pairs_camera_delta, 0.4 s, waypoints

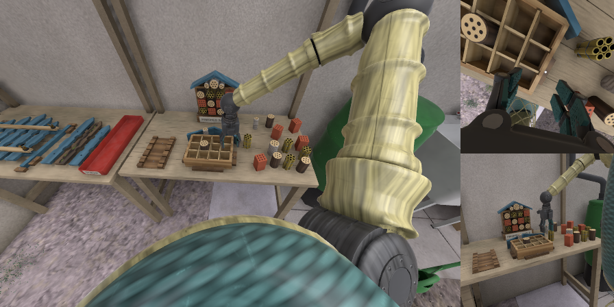R 0 -58 815, 0 65 76, 99 -8 7, 66. Head -26 49. Camera 736, 0 -65 -76

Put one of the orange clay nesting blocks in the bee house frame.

position x=+159 y=+52 z=-17 rotation rx=-0.1 ry=-6.8 rz=-8.6 | head pan=+0.1 tilt=+0.0
